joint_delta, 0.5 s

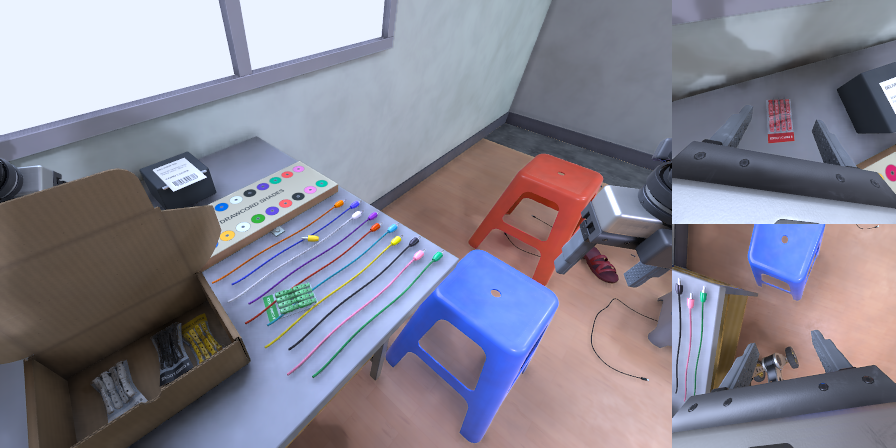R joints 113 75 -113 120 88 -82 56, 390 -328 151, 13 -3 -99, -21 -98 0, 74. L joints 73 69 -84 65 79 -42 16, 571 569 89, 59 16 -79, 26 -96 0, 84. Torso joints 351. Base. Head 2 43. Camera 123 4 469, 73 3 -68, 4 -100 0

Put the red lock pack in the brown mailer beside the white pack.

R501500500500501499500500 L498466481459489500536496 B500500500
